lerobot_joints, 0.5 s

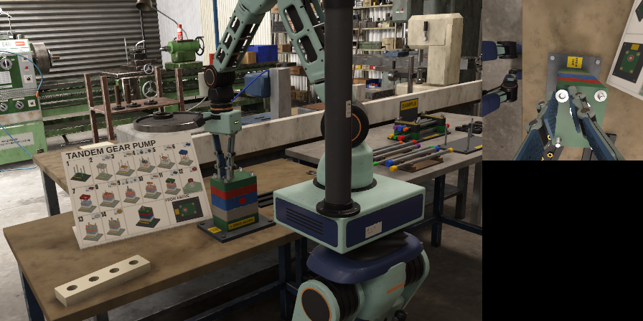R joints -42 18 -31 123 13 42 73, 403 100 198, 0 0 -100, 94 34 0, 19. Torso joints 425. Base. Camera -723 800 608, 80 -54 -27, -57 -82 -5
{"j1.pos": -42.2, "j2.pos": 17.6, "j3.pos": -30.7, "j4.pos": 123.3, "j5.pos": 13.2, "j6.pos": 42.0, "j7.pos": 72.8, "grip.pos": 14, "t1.pos": 425.3, "forward.pos": 0.0, "left.pos": 0.0, "turn_left.pos": 0.0}

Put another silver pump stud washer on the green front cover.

{"j1.pos": -41.6, "j2.pos": 18.6, "j3.pos": -30.2, "j4.pos": 123.4, "j5.pos": 14.0, "j6.pos": 41.1, "j7.pos": 72.0, "grip.pos": 12, "t1.pos": 425.3, "forward.pos": 0.1, "left.pos": 0.1, "turn_left.pos": 0.0}
